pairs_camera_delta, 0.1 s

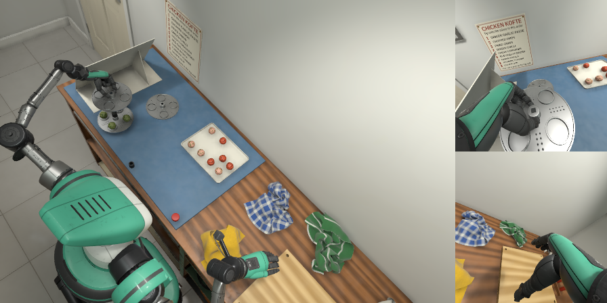R 96 373 1025, 10 45 89, 95 -30 5, 96, tips 15 -12 123, 21 106 124, 4 106 125, -13 107 122, -28 104 102. L -528 -265 1386, 23 70 68, -61 65 -46, 12, tips 15 -28 124, 15 -65 126, 6 -45 63, -10 -42 56, -22 -42 51. Base. Camera 1354, 13 -51 -85

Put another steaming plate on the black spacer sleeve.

R: position x=+0 y=+1 z=+0 thumb thumb_x=+0 thumb_y=+0 thumb_z=+0 | L: position x=-19 y=-6 z=+7 rotation rx=-0.2 ry=-0.2 rz=+1.4 grip=-12 thumb thumb_x=+2 thumb_y=-20 thumb_z=-6 index index_x=+3 index_y=+19 index_z=-7 ring ring_x=+0 ring_y=+0 ring_z=+0 little little_x=+1 little_y=+1 little_z=+1 | base forward=+0 left=+0 turn_left=+0.0
